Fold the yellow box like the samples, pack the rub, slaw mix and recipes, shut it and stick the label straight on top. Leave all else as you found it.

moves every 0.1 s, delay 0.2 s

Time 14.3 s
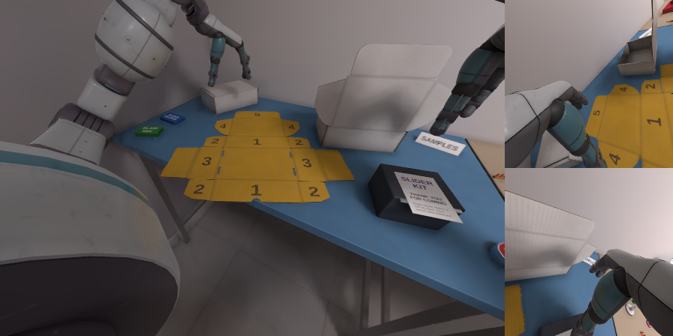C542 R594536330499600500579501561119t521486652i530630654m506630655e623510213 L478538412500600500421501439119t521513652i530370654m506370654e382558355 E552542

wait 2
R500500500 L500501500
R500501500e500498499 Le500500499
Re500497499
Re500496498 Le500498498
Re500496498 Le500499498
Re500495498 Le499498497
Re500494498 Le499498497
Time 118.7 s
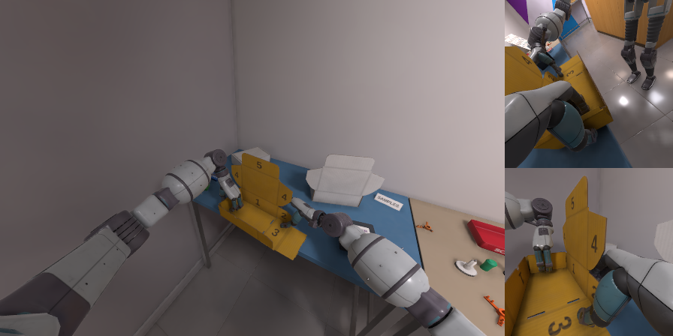C533 R530654389437575519486465593062t521516653i530598655m506599655e619625253 L467656409488599508419485557018t523460651i529423652m506420652e402606327 E515533

L502500502501501501500t500477492i500512497m500506499
Rt490493500 L501500502t500476491i500513496m500506498
L500500503501500501500t500476491i500514495m500507498
Ri501499500 L500500503i500514495m500508498
L499500503
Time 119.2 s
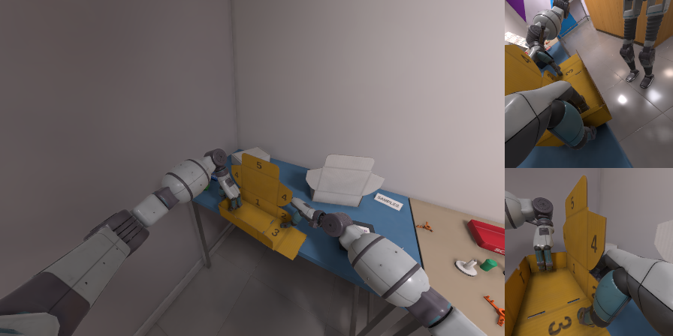C533 R530654389437575519486465593062t521517653i530598654m506599655e619625253 L466656409487599510420483557011t524455651i530425652m506423652e402605327 E515533

R498512500 L499500504t499478492i499515495m501509497
Li499516495
Rt490493500 Lt499478492m501510496
Ri500499501
Li500517494m500512496
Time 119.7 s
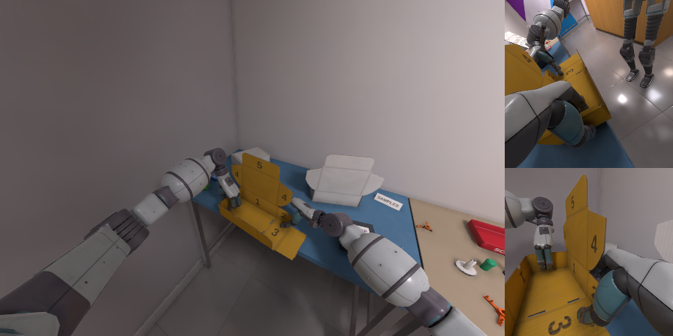C533 R529654389437575519486465593061t522517653i530599654m506599655e619625253 L466655410486599510419483557008t523453651i529425653m506423653e402605328 E515533

Rt491493499
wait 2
L500503501
L502505499
R498511499 L504506497
R501507500i500499499 L504505498
R504502501 Lt499475490i500514495m501510495
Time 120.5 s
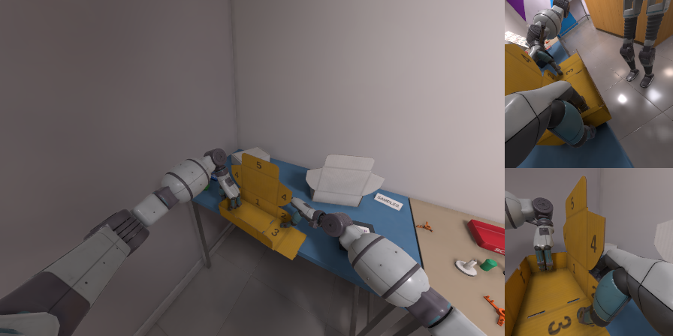C533 R530654389437575519486465593062t522517653i530599655m506599655e619625253 L466656410486599510419483557008t523454652i530427653m506425653e402605328 E515533

R506497502t492494500
R508493502 L502503500t499474490i499515495m501511495
R506494501t495497500
Rt502502500i500501500
Rt506505501
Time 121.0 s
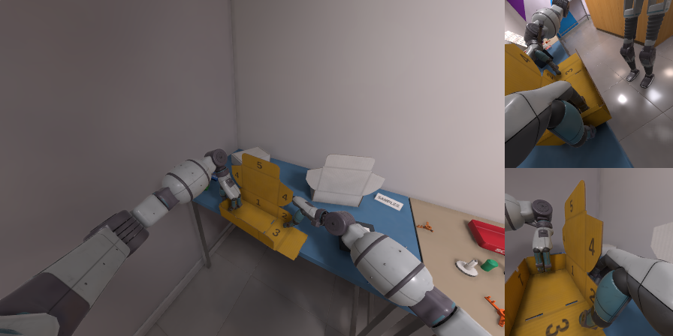C533 R532652389437575519486464592067t514512653i530598654m506599655e620624252 L467656409486599510419483557006t522453652i529427653m506426653e402605327 E515533

Rt507505500
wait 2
Lt499476490i500516494m500512494
R500503501
hold
R500503501
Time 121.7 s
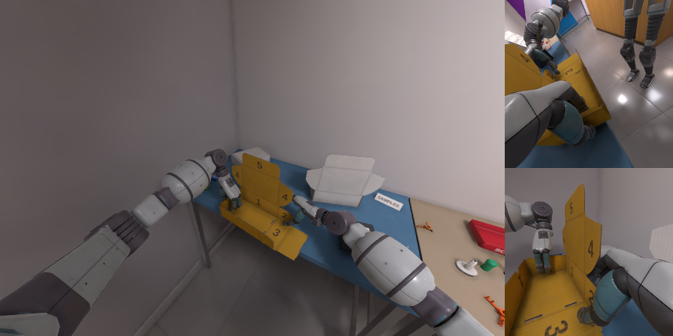C533 R532651389437575520485463592062t521517653i530599654m506599655e620623252 L467656409486599510419483557006t522453652i529427654m506426653e402605327 E515533

hold
hold
hold
R513500490
R527499481
R537499475
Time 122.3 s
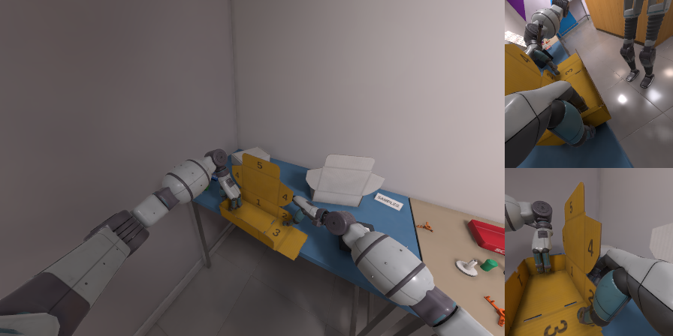C533 R532652389437575520485463592062t521517653i530599654m506599655e620623252 L467656409486599510419483557006t522453652i529428654m506426653e402605327 E515533

R537499475
R536499475
R531498474500501500500e524486471
R513494471500503497500e521487471
R493491466501505495500e509501469
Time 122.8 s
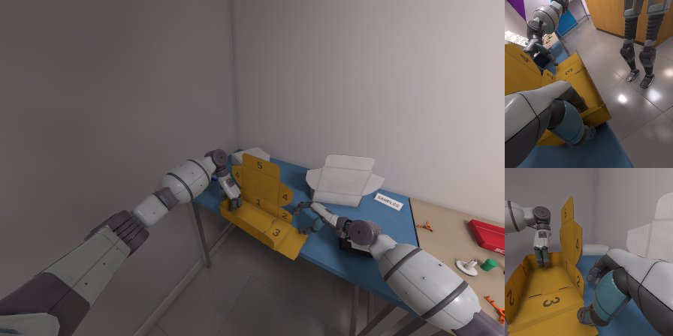C533 R549651377437575520486463592062t521517653i530599654m506599655e631619239 L467656409486599510419483557006t522453652i529428653m506426653e402605327 E515533

R479487464502507494500e495518465
R475488462503508494500e484530462 Lt499477490i501515494m501513493
R472486462504509493500
R466487462504510491500
R459488463504512490500
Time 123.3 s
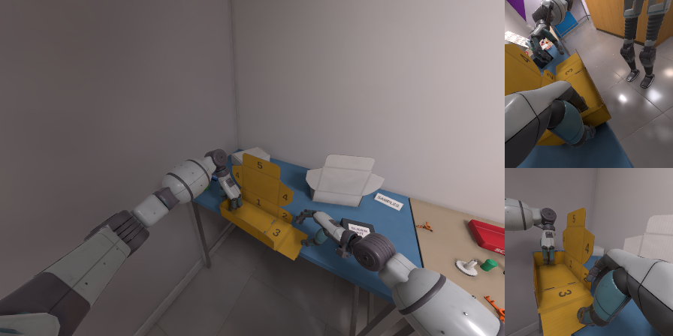C533 R546646362446579528492462592062t521517653i530599654m506599655e633622223 L467657409486599510419483557005t521453652i529428653m506427653e402605327 E515533

R454492471505514489500
R451497481506515488500
R448501489506515488500
R447502492505515487500e408543495
R447503492505516487500e408534495
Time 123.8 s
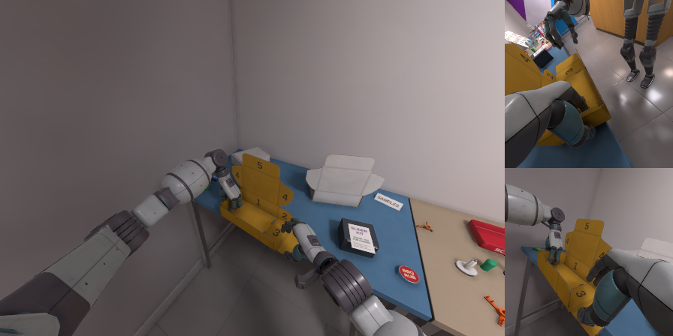C533 R526642347470584546505454588062t521517653i530599654m506599655e606647209 L467657409486599510419483557005t522453651i530428653m506427652e402605327 E515533

R447503493505515487500e411525495
R445505494505515488500e430516507
R443505498505514488500e445508519
R442506505505512489500e446505524
R443507514504510491500e440502524
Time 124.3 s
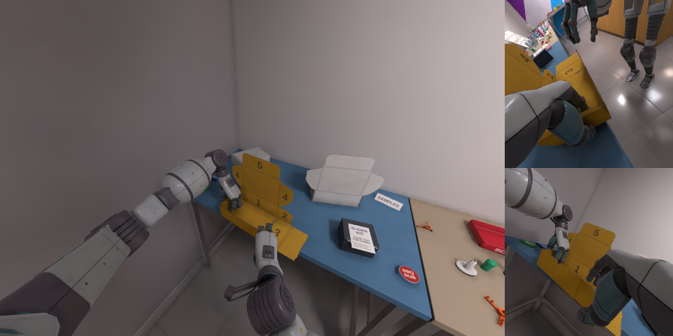C533 R502643343501582557518444581062t521517653i530599654m506599655e564662207 L467657409486599510419483557005t522453651i530428653m506427652e402605327 E515533

R446510523502506495500e445499526
R451511531e463494538 Lt499477491i499513495
R455511535500500499500e487490556
R458512537e502484571
R458513537e506479576
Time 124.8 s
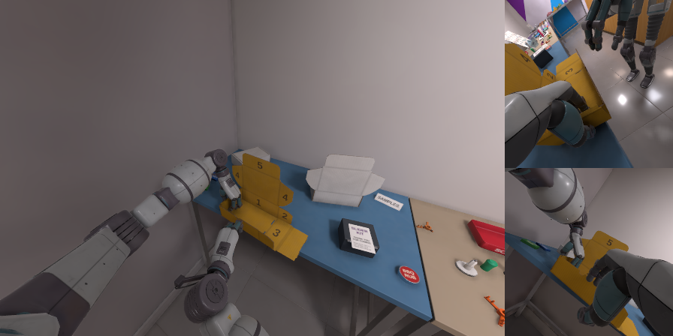C533 R476647353516579560521438576062t521517653i530599654m506599655e539663221 L467657409486599510419483557005t521453651i530428653m506427652e402606327 E515533

R459512537e502474573
R468510533e501475561 L500502500500499500500
R479506529e501478547
R490505525e505481537
R495503522e507482532
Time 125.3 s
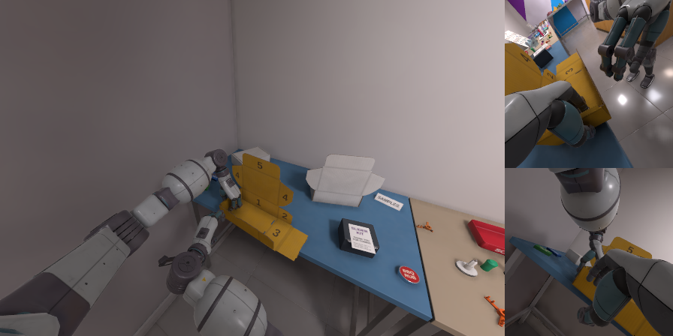C533 R457652371518578560521438575062t521517653i530599654m506599655e539652255 L467657409486599510419483556005t521453651i530429653m506427652e402605326 E515533

R499502514e506488521
hold
R499500500 Lm501513493
hold
hold
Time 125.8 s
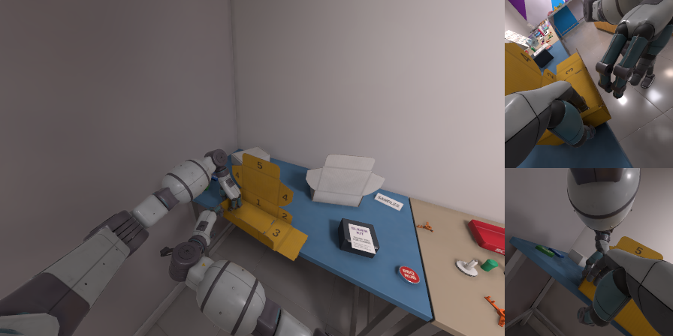C533 R455654378517579559521438576062t521517653i530599654m506599655e540645268 L467657409486599510419483556005t521453652i530429653m506427652e402606326 E515533

hold
hold
R500499501
hold
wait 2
R502500502e504497505
